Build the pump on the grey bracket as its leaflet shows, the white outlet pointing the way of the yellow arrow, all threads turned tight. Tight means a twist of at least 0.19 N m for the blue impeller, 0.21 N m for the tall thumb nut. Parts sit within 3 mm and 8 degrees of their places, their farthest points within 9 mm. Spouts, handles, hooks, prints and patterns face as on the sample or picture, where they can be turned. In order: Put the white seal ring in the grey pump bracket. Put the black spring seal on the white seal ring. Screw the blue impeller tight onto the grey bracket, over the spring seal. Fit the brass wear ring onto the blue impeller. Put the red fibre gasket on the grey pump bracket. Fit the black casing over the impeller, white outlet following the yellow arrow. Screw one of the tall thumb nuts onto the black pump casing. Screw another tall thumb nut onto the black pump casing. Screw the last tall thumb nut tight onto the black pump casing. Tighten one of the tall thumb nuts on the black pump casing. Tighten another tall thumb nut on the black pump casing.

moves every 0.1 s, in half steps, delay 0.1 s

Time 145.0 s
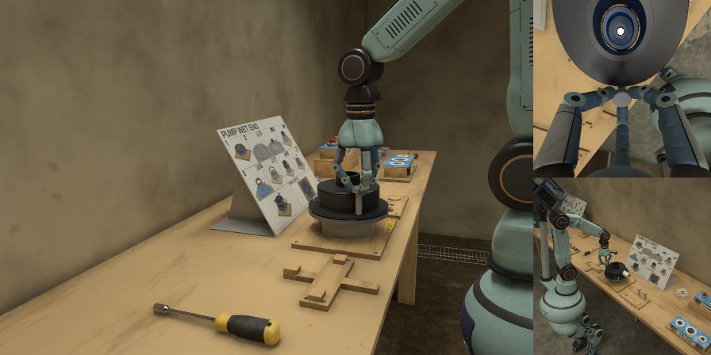C513 R546558460500600500588500453021t500481646i516509646m484510646e603448414

R498498499500500500500t500508497i488496495m509491495
Ri488495494
Rt500509496m510490494
Rt500507497i490495495m509492495
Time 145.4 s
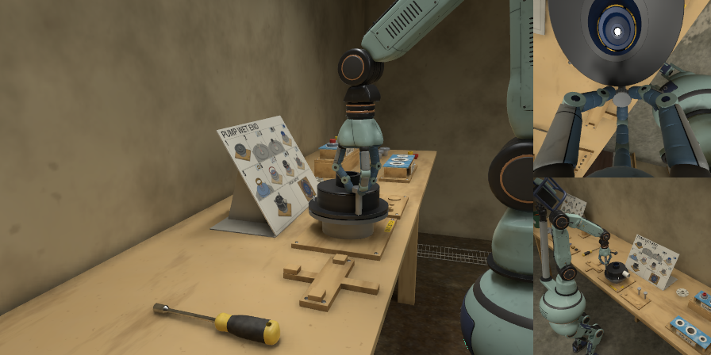C513 R546558460500600500587500451022t500481646i516509646m483510646e603448414

R500498500500498500500t500503499i496498499m503497499
R500498500500496500500t500499500i501501500m499501500
R498500499500494500500t500497500i503502500m497502500
R498500499500484500500t500495500i504502500m496502500
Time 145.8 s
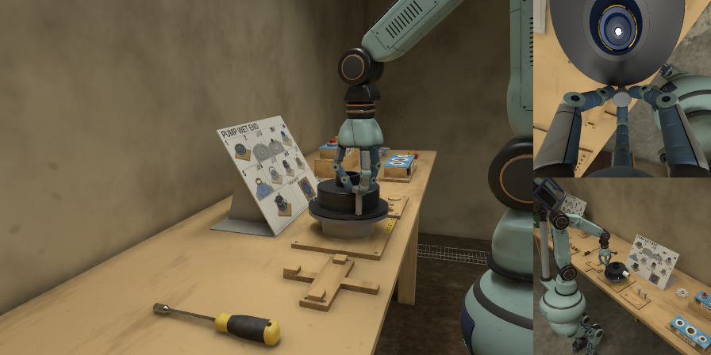C513 R546558460500600500588500453025t500479647i518510647m482511647e603448414

R500500500500446500500
R500500500500408500500i503502500m498501500
R500500500500392500500m499501500
R500500500500386500500
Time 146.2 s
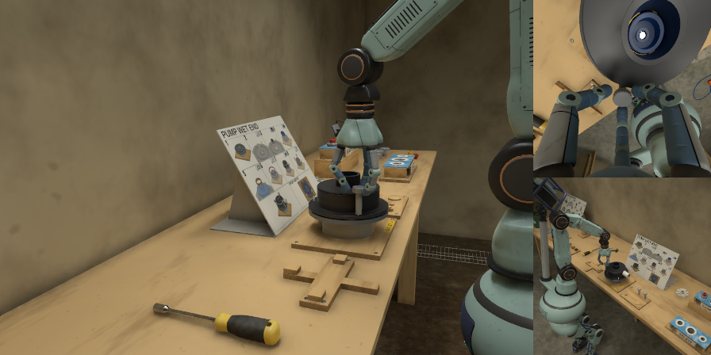C513 R545558460500600500600500499033t500475647i521512647m479512647e603448414

R500500500500386500500m499500500
R500500500500386500500
R500500500500388500500
R502500501500386500500
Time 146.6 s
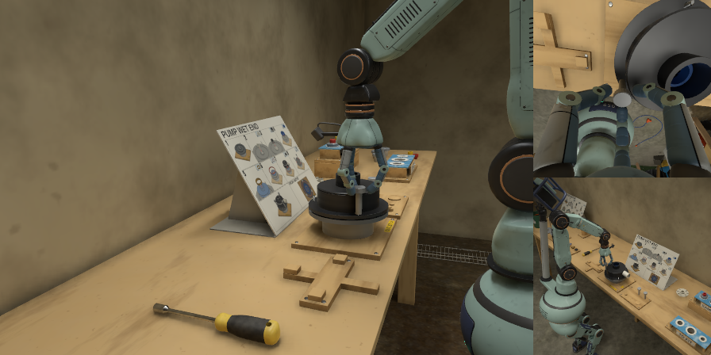C513 R545558460500600500566500575035t500475647i522513647m478513647e603448414

R502500501500386500500
R500500500500386500500
R500500500500386500500
R500500500500388500500
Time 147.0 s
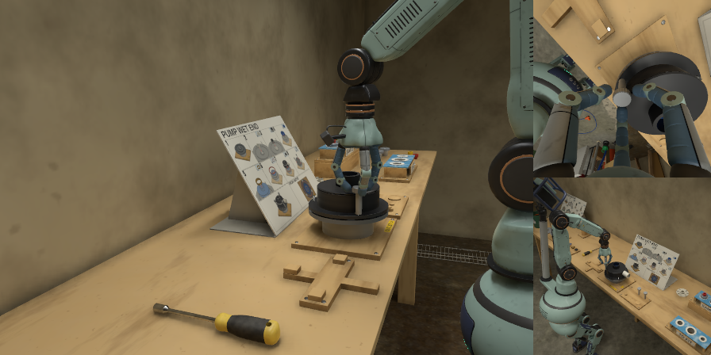C513 R546558460500600500488500599035t500475647i522513647m478513647e603448414

R500500500500384500500
R500500500500386500500
R500500500500386500500
R500500500500388500500
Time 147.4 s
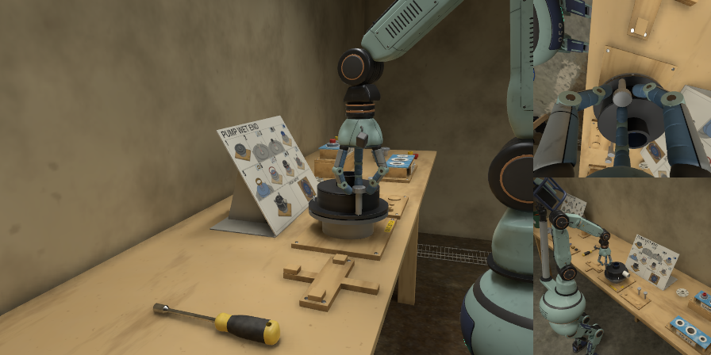C513 R546558460500600500418500557035t500475647i522513647m478513647e603448414

R500500500500384500500
R500500500500384500500
R500500500502388501500
R500500500502388501500
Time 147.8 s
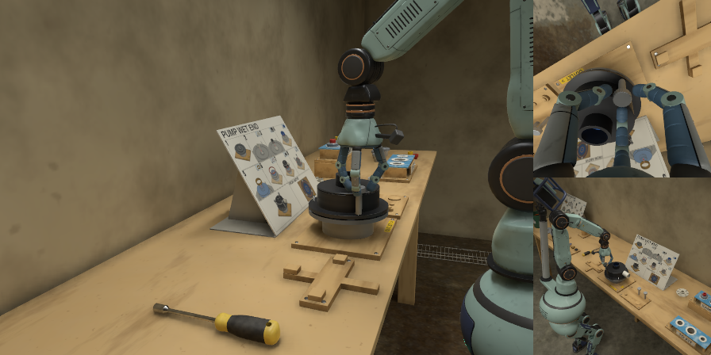C513 R546558460500600500403500475035t500475647i522513647m478513647e603448414

R500500500500386500500
R500500500500386500500
R500500500500386500500
R500500500502392501500
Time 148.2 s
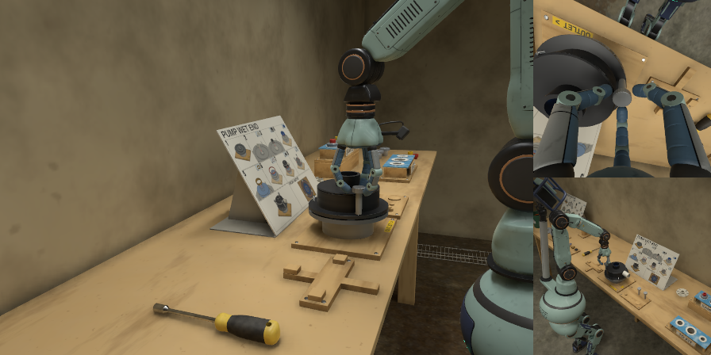C513 R546558460500600500445500416035t500475647i522513647m478513647e603448414

R500500500502432501500
R500500500500474500500
hold
hold
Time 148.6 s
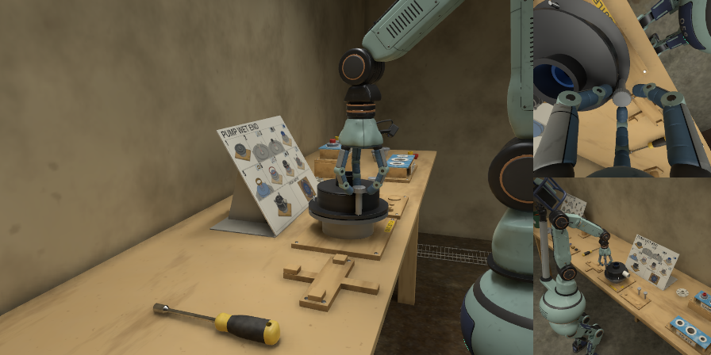C513 R546558460500600500494500400035t500475647i522513647m478513647e603448414

R500500500500504500500t500505500i495497500m505497500
R500500500500506500500
R500500500500508500500t500506500i495497500m505497500
R500500500500516500500t500505500i495497500m505497500
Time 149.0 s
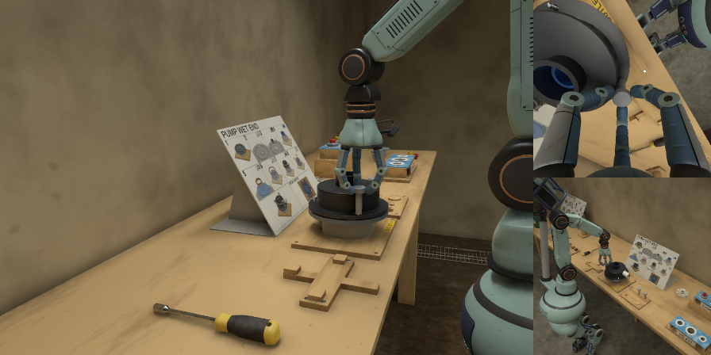C513 R546558460500600500491500400026t500479647i518511647m482510647e603448414

R500500500500552500500t500501499i498499499m502499499
R500500500500590500500t500506497i492496496m508495496
R500502500500610500500t500511495i486492492m513491492
R500500500498614499500t500514494i482490490m517489490
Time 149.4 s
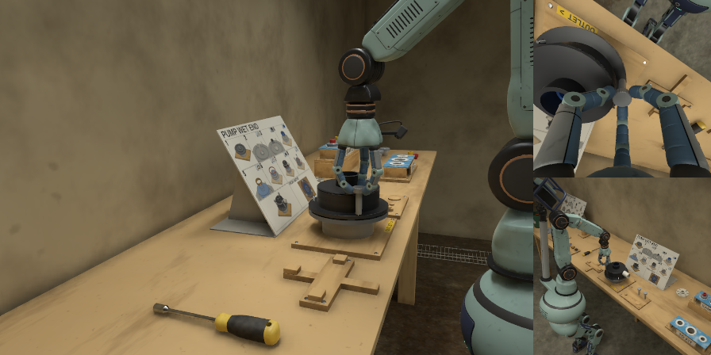C513 R546558460500600500447500415023t500480647i517510647m483510647e603448414

R500500500498614499500i483491491
R500500500500614500500
R500498500500612500500m516490491
R500498500500614500500
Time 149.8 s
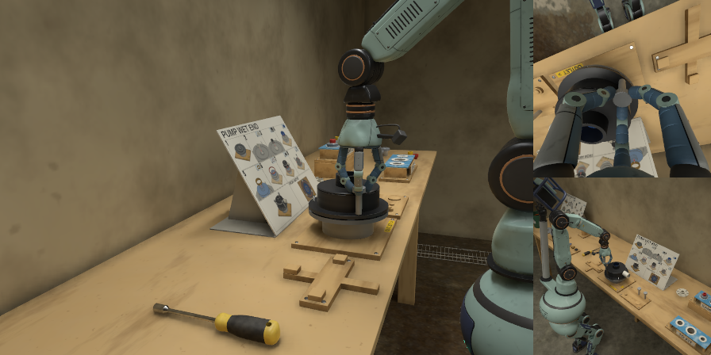C513 R546558460500600500401500485022t500481646i517510646m484510646e603448414

R500498500500614500500
R500498500499614502500
R500498500499614502500
R500498500498614499500
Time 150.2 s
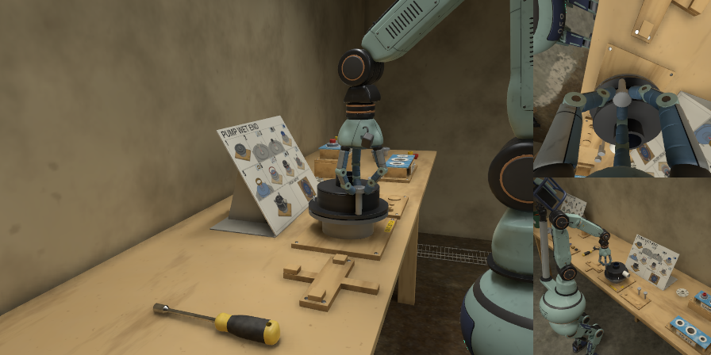C513 R546558460500600500423500564022t500481646i517510646m484510646e603448414

R500498500498614499500
R500498500500616500500
R500498500500616500500
R500498500500614500500
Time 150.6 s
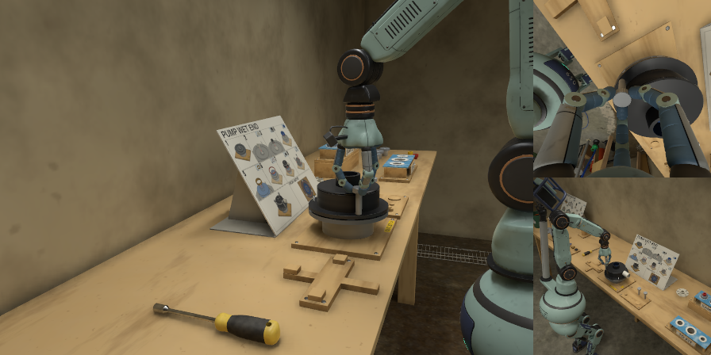C513 R546558460501600500498500600022t500481646i517510646m484510646e602448414

R500498500500612500500
R500498500500612500500
R500498500500614500500
R500498500500614500500
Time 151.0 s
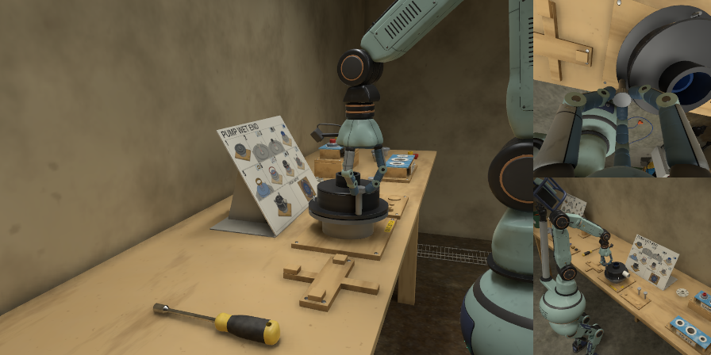C513 R546558460500600499573500568022t500481646i517510646m484510646e602448414

R500498500500614500500
R500498500500614500500
R500498500500614500500
R500498500500608500500
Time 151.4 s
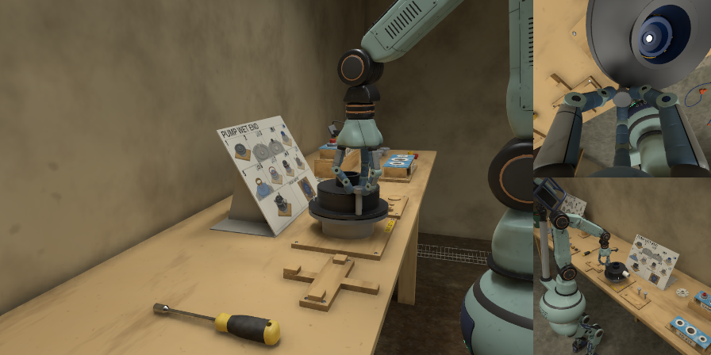C513 R546558460500600500600500501022t500481646i517510646m484510646e602448414

R500498500500568500500
R500498500500526500500
hold
hold
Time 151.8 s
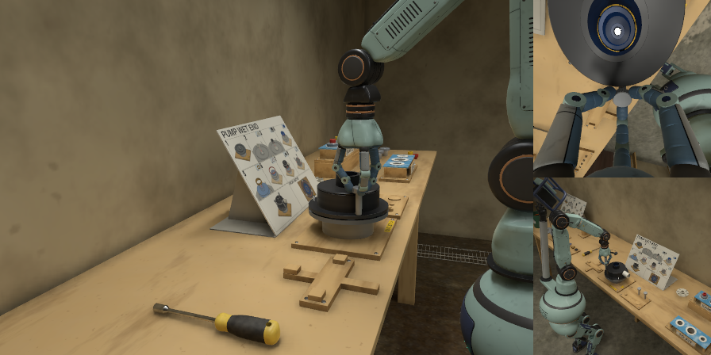C513 R546558460500600500587500451022t500481646i517510646m484510646e603448414

hold
hold
R500496500
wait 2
R500496500500498500500t500510496i487494494m512492494
R500496500500496500500t500503498i495498498m504497498
R500498500500494500500t500499500i501500500m499501500
R500498500500484500500t500497500i503501500m498502500
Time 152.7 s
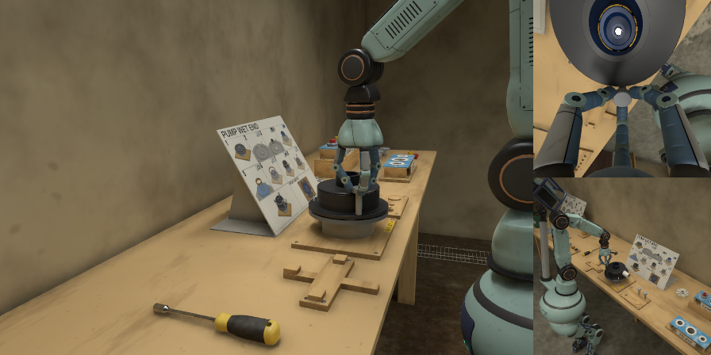C513 R546558460500600500588500452023t500481647i517510647m483510647e603448414

R500498500500448500500t500495500i504502500m496503500
R500500500500410500500t500495500i505502500m496503500
R501500498502392501500i503502500m497501500
R501500498502386501500
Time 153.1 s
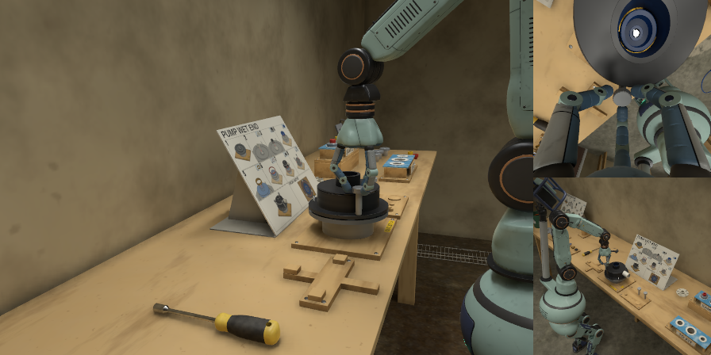C513 R546558460500600500599500488032t500476647i521512647m479512647e602448414

R500500500500386500500
R499502502500388500500
R500500500500388500500
R500500500500388500500
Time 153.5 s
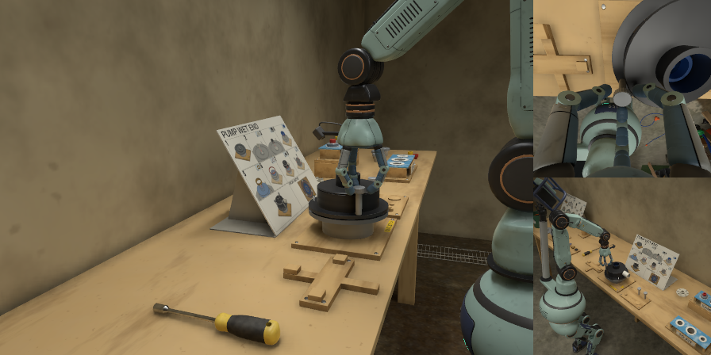C513 R546558460500600500581500558035t500474647i522513647m478512647e603448414

R500500500500388500500
R500500500502388501500
R500500500502388501500
R500500500500388500500
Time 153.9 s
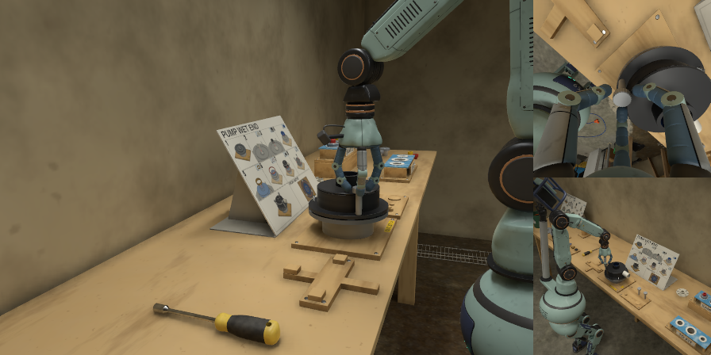C513 R545558460500600500500500600035t500474647i522513647m478512647e603448414

R500500500501386498500
R500500500501388498500
R500500500500388500500
R500500500500386500500
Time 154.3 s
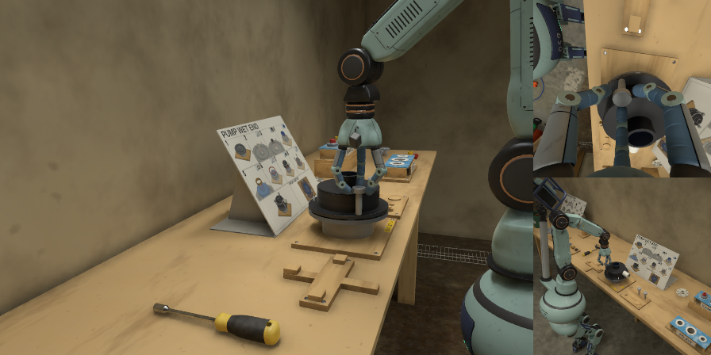C513 R546558460500600500426500567035t500474647i522513647m478512647e603448414

R500500500500386500500
R500500500500388500500
R500500500500388500500
R500500500502388501500
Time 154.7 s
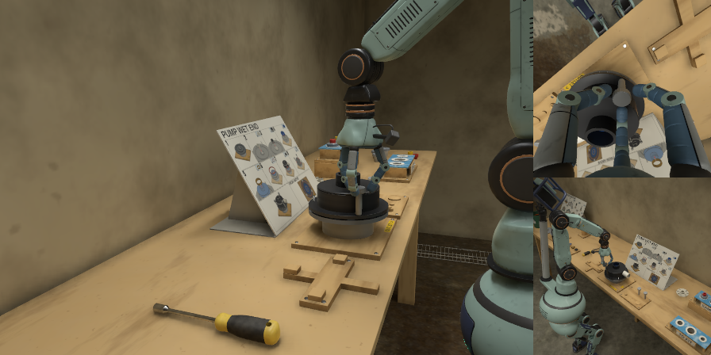C513 R546558460500600500401500488035t500474647i522513647m478512647e603448414

R500500500502386501500
R500500500500388500500
R500500500501388498500
R500500500500394500500
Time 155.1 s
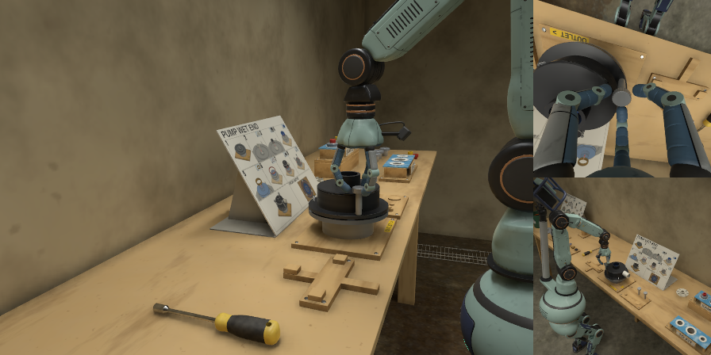C513 R546558459500600500443500418035t500474647i522513647m478512647e603448414

R500500500500432500500
hold
hold
R500500500500500500500
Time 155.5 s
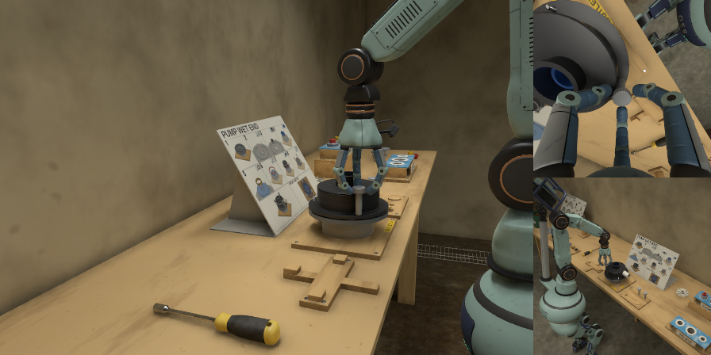C513 R546558460500600500490500401035t500474647i522513647m478512647e603448414

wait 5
R500502500
hold
hold
hold
R500500500500502500500t500505500i495497500m505497500
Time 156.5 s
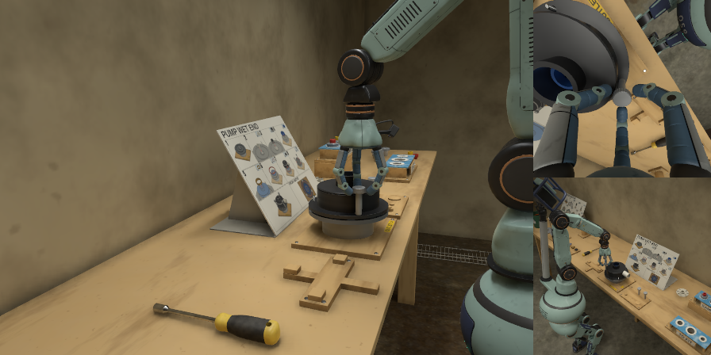C513 R546558460500600500490500401035t500474647i522513647m478512647e602448414

R500500500500506500500
R500500500500508500500t500505500i495497500m505497500
R500500500500514500500t500505500i495497500m505497500
R500500500500550500500t500502499i497498498m503498498
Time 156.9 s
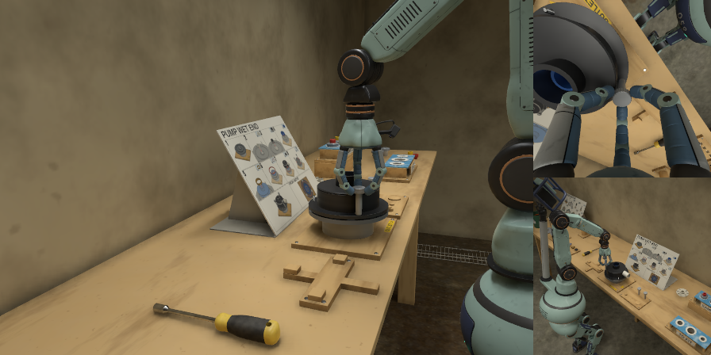C513 R546558460500600500485500401026t500479647i518511647m482510647e602448414

R500500500500590500500t500507497i491495495m509495495
R500500500500610500500t500512494i485492491m515491491
R500500500500612500500t500513494i483492491m516489491
R500498500500612500500
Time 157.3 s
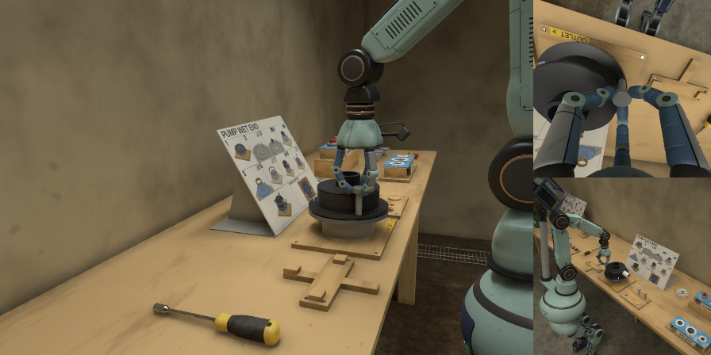C513 R546558460500600500428500431022t500481646i517509646m484510646e603448414

R500498500500612500500
R500498500500614500500
R500498500499614502500
R500498500499612502500
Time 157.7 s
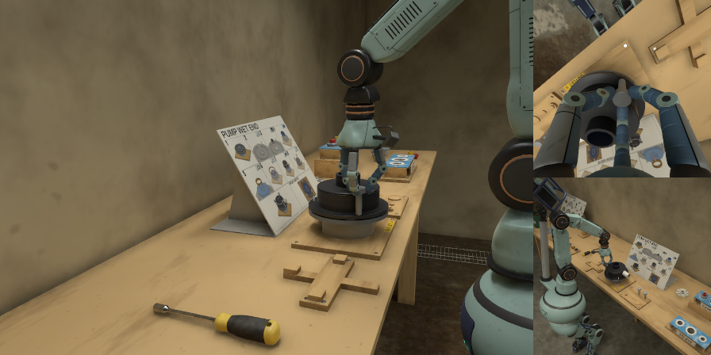C513 R545558460500600501400500508022t500481646i517509646m484510646e602448414

R500498500498614499500
R500498500498612499500
R501498498500612500500
R501498498500612500500i483494492m514489491
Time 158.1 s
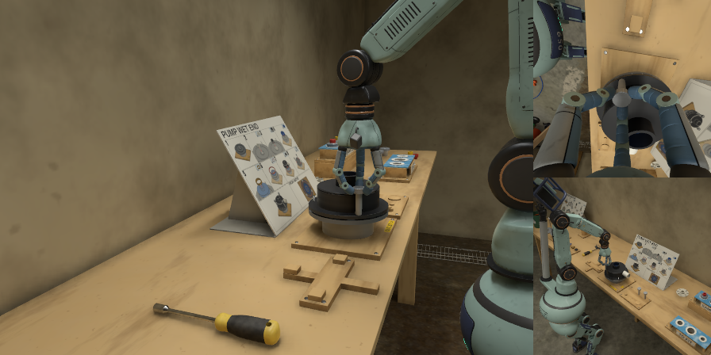C513 R546559460500600500439500579022t500481646i517509646m484510646e602448415

R500498500500614500500
R500498500500614500500
R500498500499612502500
R500498500499612502500
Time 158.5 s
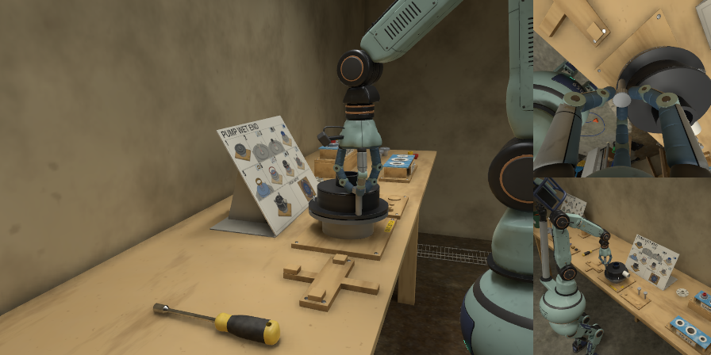C513 R546559460501600500519500598022t500481646i516510646m484509646e602448415

R501498498500612500500
R501498498500612500500
R500498500500614500500
R500496500500616500500
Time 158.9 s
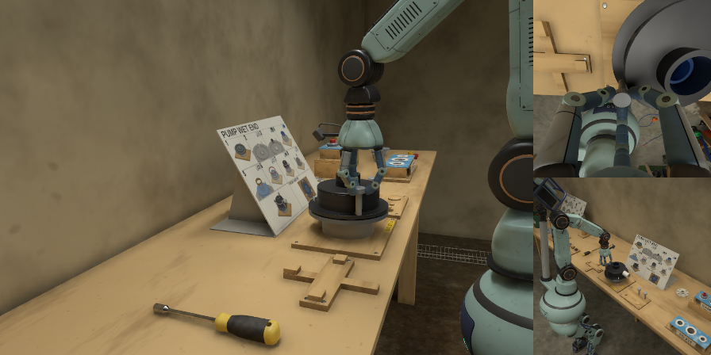C513 R546559460500600500586500551022t500481646i516510646m484509646e602448414

R498496499500612500500
R500498500500612500500
R500498500500606500500
R498496499500568500500
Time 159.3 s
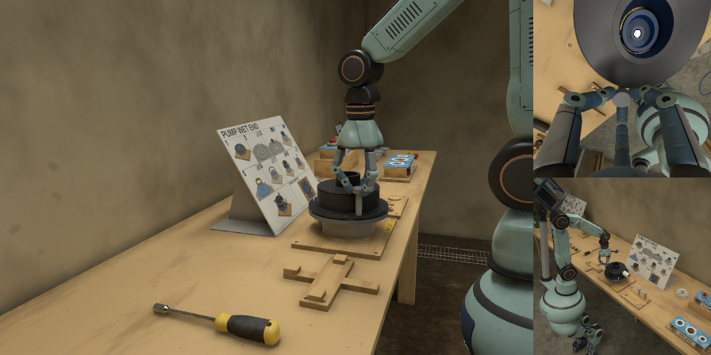C513 R546559460500600500596500471022t500481646i516510646m484509646e602448414

hold
hold
hold
R500494500t500506497i492496496m508494496
R500488500t500499500i499500500m501500500
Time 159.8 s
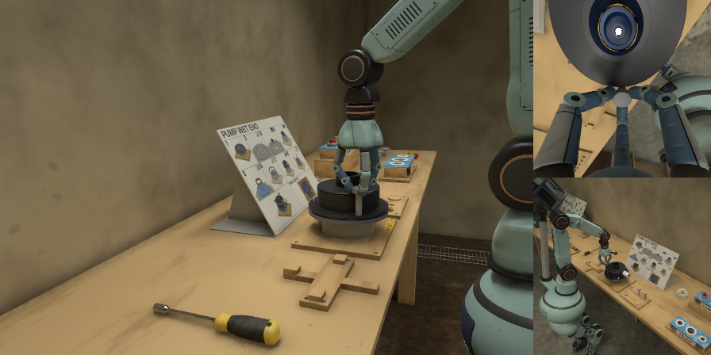C513 R546559460500600500588500452022t500481646i516510646m484509646e602448414

R500472500500496500500t500498500i502501500m498501500
R501456503500490500500t500496500i503502500m497502500
R506452513500472500500t500490500i509505499m491505499
R510456530500452500500t500486500i513507500m487507500
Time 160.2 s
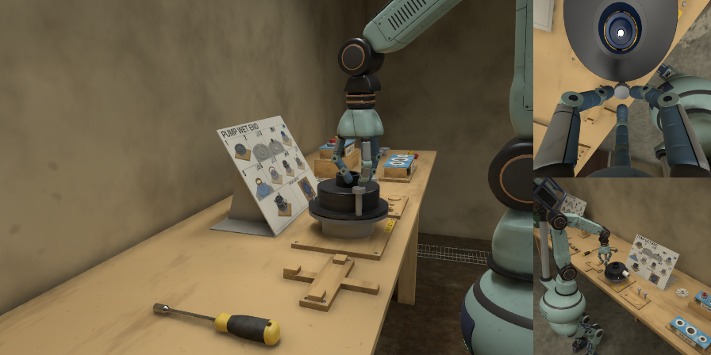C513 R546552460500600500591500458028t500477646i518511647m481511647e605448412

R518474557500434500500
R526490579500422500500
R532500592501416498500
R533502595501414498500m499501500
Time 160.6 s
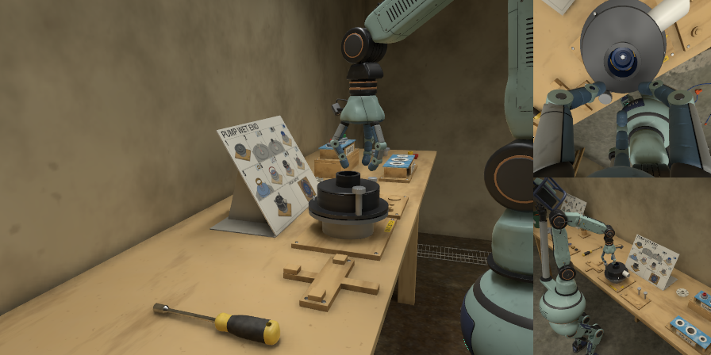C513 R550547474499600500600501507054t500465646i530518647m470517647e602448412

R532500597503412499500
R532500599503412499500
R532500597503412499500
R531502594502412501500
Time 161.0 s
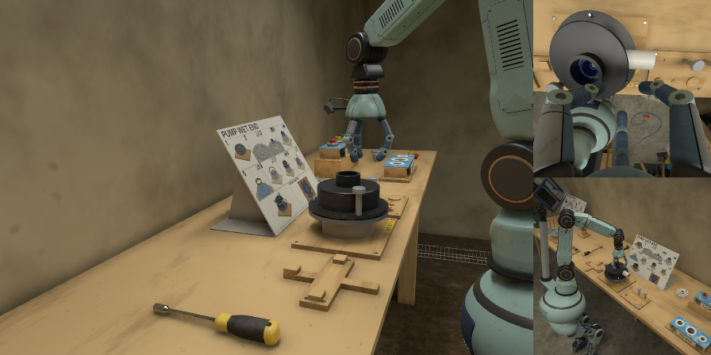C513 R557547495500600499575500566055t500465646i530518647m469518647e593449422

R531502594502412501500
R532500597503410499500
R532500597503410499500
R532504597503412499500
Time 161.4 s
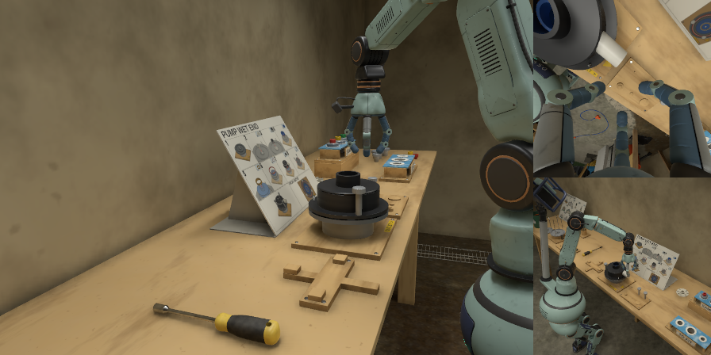C513 R564547516500600499518501598055t500465646i531518647m469518647e588452436

R531520590503414499500
R528538580503414499500
R519562559503416499500
R509576536503422499500
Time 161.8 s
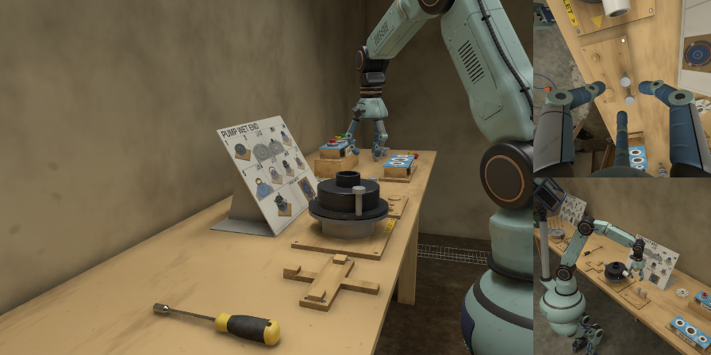C513 R571553534500600500456500590055t500465646i530518647m469518647e587459453

R503566514500444500500
R501548503500470500500
R501526498
hold
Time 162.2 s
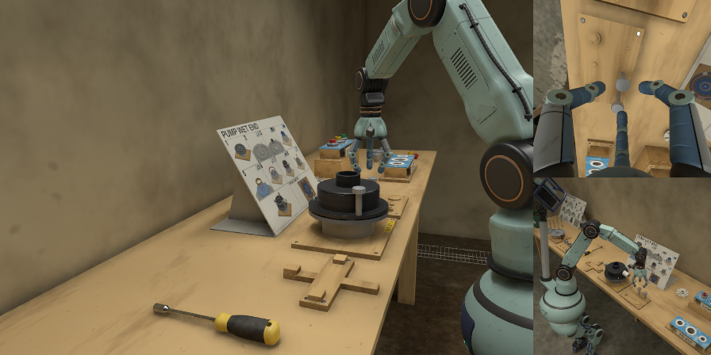C513 R571565537500600499428501569055t500465646i531518647m469518647e585463461

hold
hold
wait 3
R497514501t500511500i490494500m510494500
R497528501
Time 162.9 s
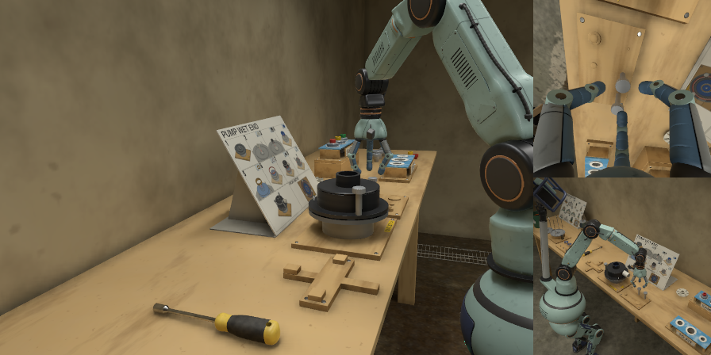C513 R571566537500600500428500569055t500465646i531518647m469518647e585463461

R499538502t500511500i490494500m511494500
R499536502t500501500i498498499m503499499
R500530500t500506498i492496497m508496497
R500522500t500501500i499499500m501499500
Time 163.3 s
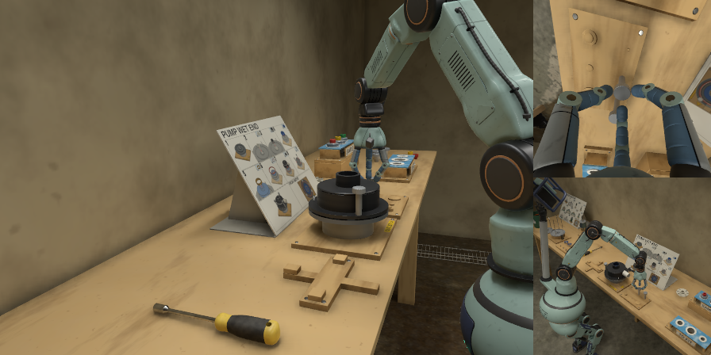C513 R571573537500600500428500569031t500476646i521512647m480512647e584465464

R500510500t500505499i494496498m506496498
Rt500508497i490494495m510494495
Rt500511495i485492492m515491492
R500500500i487493493m513493493
